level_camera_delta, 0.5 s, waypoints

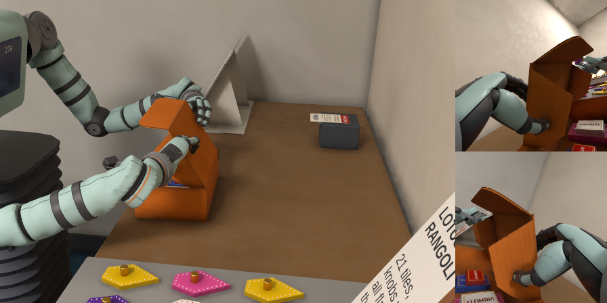R -90 418 974, 10 60 79, 60 -67 43, 43, tips 13 12 104, 18 67 106, 3 67 105. L -72 418 1175, -2 58 -82, -53 69 50, 42, tips 13 -12 104, 18 -67 105, 3 -66 105. Base. Camera 556, 1 38 92, 100 -2 0

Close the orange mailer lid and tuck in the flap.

R486525502508483471497t500501501i500497500m500500500 L486525501487517473481t501492500i500505500m500503499 B500500500
